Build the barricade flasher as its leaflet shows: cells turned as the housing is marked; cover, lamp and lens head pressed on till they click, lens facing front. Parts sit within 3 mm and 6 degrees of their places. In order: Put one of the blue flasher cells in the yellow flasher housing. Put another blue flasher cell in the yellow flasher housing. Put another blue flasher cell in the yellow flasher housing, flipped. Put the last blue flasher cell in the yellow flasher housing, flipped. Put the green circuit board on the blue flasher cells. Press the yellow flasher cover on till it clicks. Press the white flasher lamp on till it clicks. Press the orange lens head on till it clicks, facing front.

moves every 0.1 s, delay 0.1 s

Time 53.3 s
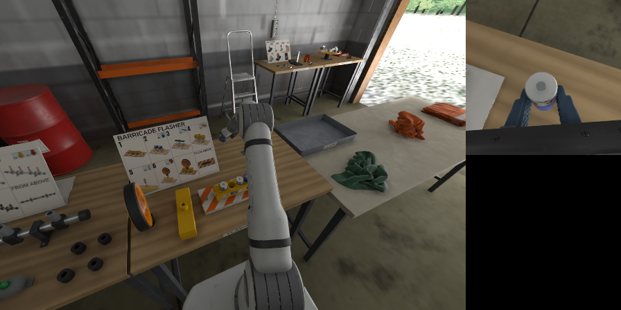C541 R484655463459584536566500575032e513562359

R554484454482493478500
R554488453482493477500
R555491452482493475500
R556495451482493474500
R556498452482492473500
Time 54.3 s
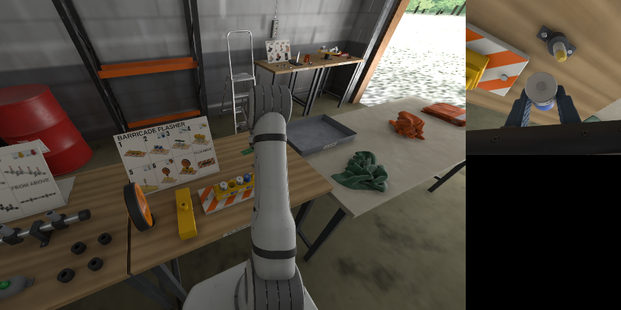C541 R538648416535592481546501589032e517546347

R545532460490495480500
R535541469492495483500
R524544479494496487500
R512538489496498492500
R504527496498499496500
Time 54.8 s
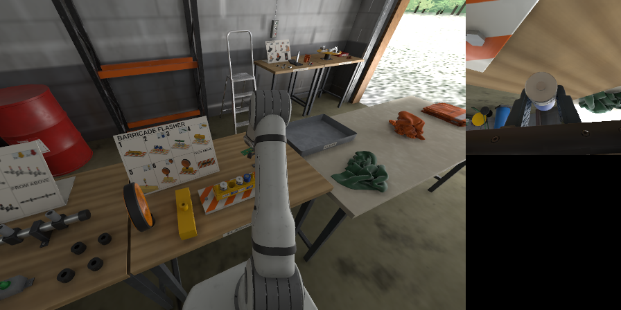C541 R558664398564572473538501592032e519552352

R501513499
hold
R500500499
hold
hold
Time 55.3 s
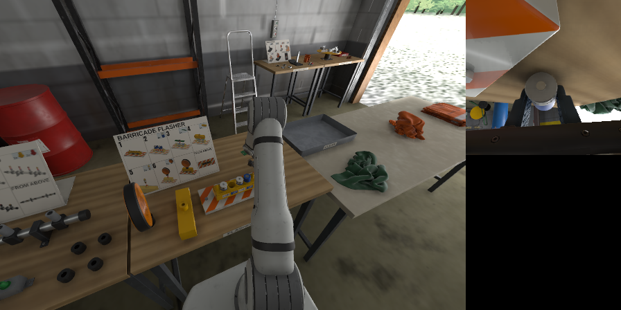C541 R559671397567569472537501593032e519557356

R500500500500500500510
R500500500500500500509
hold
hold
R500499500502500505500
